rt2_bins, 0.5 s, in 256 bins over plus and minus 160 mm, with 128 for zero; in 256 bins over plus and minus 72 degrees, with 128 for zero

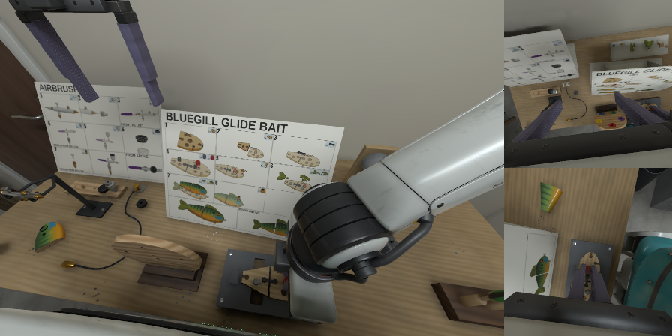R 233 -59 51, 1 0 -100, -100 1 -1, 13. L 440 296 323, 0 0 -100, 0 -100 0, 128. Base. Head 7 46. Camera 150 10 458, 69 8 -72, 12 -99 0

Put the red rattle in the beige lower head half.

0 128 128 124 128 128 128 254 128 128 128 128 128 128 0 128 128 128 128 128
